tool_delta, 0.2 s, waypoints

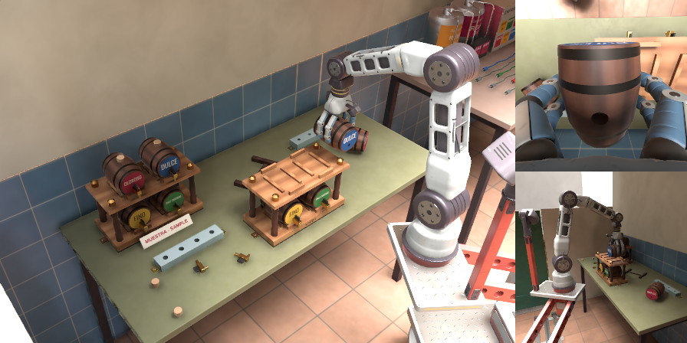R 273 1029 1500, 1 100 1, -77 1 -64, 95, tips 18 -57 147, 18 54 147, -18 54 147, -18 -56 146. Base. Camera 1329, 0 63 78, 100 0 0

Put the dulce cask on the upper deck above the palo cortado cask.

R489576524499500497485t500525499i500460495m500459495r500545495 B500500500
